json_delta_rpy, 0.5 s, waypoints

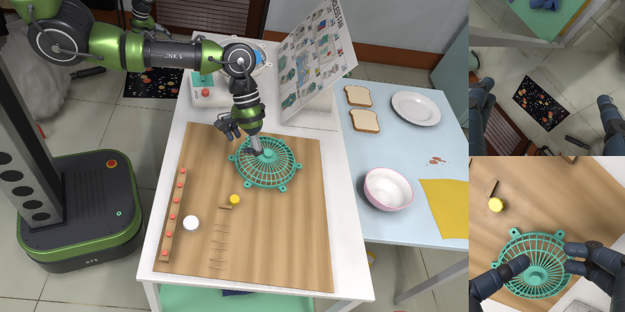R 522 -386 909, -2 4 -100, -28 96 4, 37, tips 0 -28 130, 12 27 130, -12 27 131. L 420 307 749, 37 11 -92, -89 -25 -39, 126, tips 0 75 145, 12 -74 147, -12 -74 147. Base. Camera 258 -885 1578, 28 55 -79, 94 -32 11

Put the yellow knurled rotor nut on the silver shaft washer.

{"right": {"position": {"x": -36.3, "y": -104.2, "z": -65.4}, "rotation": {"roll": -0.2, "pitch": 0.0, "yaw": 4.3}, "thumb": {"thumb_x": 0.0, "thumb_y": 0.4, "thumb_z": -0.1}, "index": {"index_x": 0.0, "index_y": 0.1, "index_z": -0.1}, "middle": {"middle_x": 0.0, "middle_y": 0.2, "middle_z": -0.1}}, "left": {"position": {"x": 0.1, "y": -0.1, "z": 0.0}, "rotation": {"roll": 0.1, "pitch": 0.0, "yaw": 0.0}, "index": {"index_x": 0.0, "index_y": -0.1, "index_z": 0.0}, "middle": {"middle_x": 0.0, "middle_y": -0.1, "middle_z": 0.0}}, "base": {"forward": 0.0, "left": -0.1, "turn_left": 0.0}}
